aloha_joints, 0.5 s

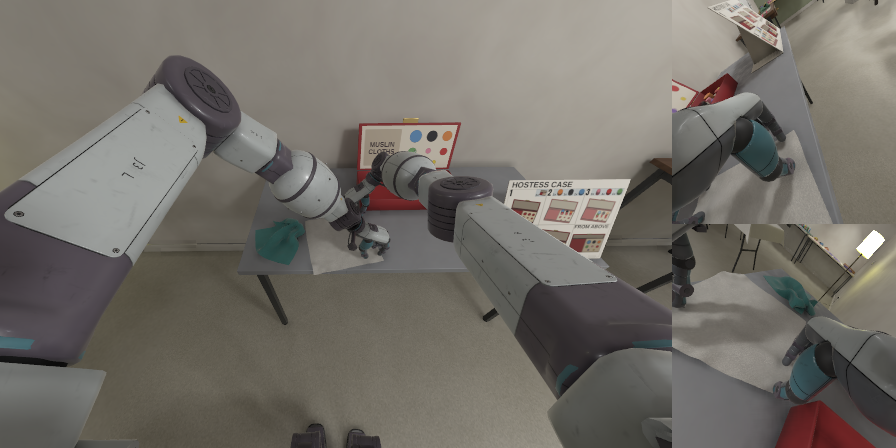R joints 81 9 -100 22 134 -72 -103, 825 -83 21, 0 0 -100, -23 97 0, 19, tips 21 32 154, 22 88 155, 9 54 93. L joints 106 5 -144 87 5 2 95, 617 -141 21, 1 0 -100, -24 97 -1, 19, tips 21 -31 153, 22 -88 155, 9 -54 93. Torso joints 554. Base. Head 0 48. Camera 125 0 733, 67 0 -74, 0 -100 0
[1.851, 0.084, -2.511, 1.524, 0.090, 0.028, 1.666, 0.16, 0.021, -0.031, 0.153, 0.022, -0.088, 0.155, 0.009, -0.054, 0.093, 1.418, 0.163, -1.737, 0.392, 2.331, -1.257, -1.804, 0.16, 0.021, 0.032, 0.154, 0.022, 0.088, 0.155, 0.009, 0.054, 0.093, 0.554, 0.000, 0.000, 0.000, 0.000, 0.837]

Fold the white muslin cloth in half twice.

[1.853, 0.080, -2.516, 1.522, 0.092, 0.030, 1.667, 0.07, 0.022, -0.038, 0.153, 0.023, -0.077, 0.154, 0.009, -0.054, 0.093, 1.419, 0.159, -1.740, 0.383, 2.327, -1.258, -1.807, 0.05, 0.021, 0.041, 0.154, 0.023, 0.079, 0.155, 0.008, 0.055, 0.093, 0.553, 0.000, 0.000, 0.000, 0.002, 0.836]
